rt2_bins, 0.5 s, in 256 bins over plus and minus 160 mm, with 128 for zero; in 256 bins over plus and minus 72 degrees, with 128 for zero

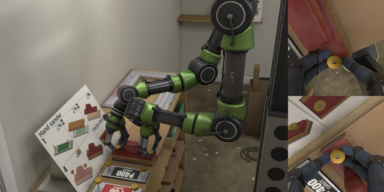R 522 129 923, -1 0 -100, -50 -86 0, 19, tips 0 -18 145, 12 18 147, -12 18 146. L 378 124 923, 1 -1 -100, -51 -86 0, 20, tips 0 18 145, 12 -18 146, -12 -20 146. Base. Camera 36 1272 1781, 27 -85 -45, -96 -29 -3

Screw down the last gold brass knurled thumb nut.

0 126 127 127 128 128 215 202 128 126 128 128 130 128 128 129 128 130 128 128 129 128 216 201 128 130 129 128 127 129 128 127 128 128 128 128
